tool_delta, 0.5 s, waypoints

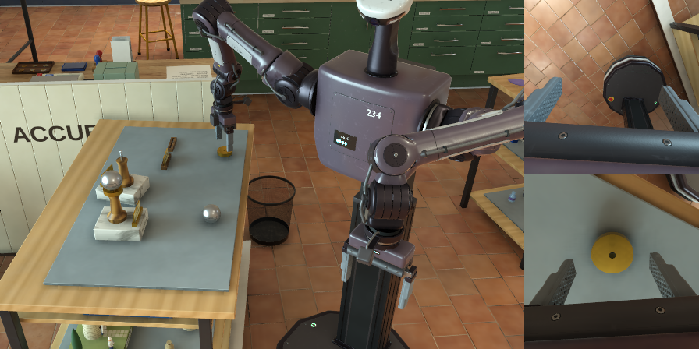R -118 968 1705, 0 100 0, 46 0 -89, 84. L 227 761 781, 0 100 0, -80 0 59, 110. Base. Camera 1031, 1 54 84, 100 -2 0

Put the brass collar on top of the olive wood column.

R499501535500500500486 L500500500500500500500 B500500500
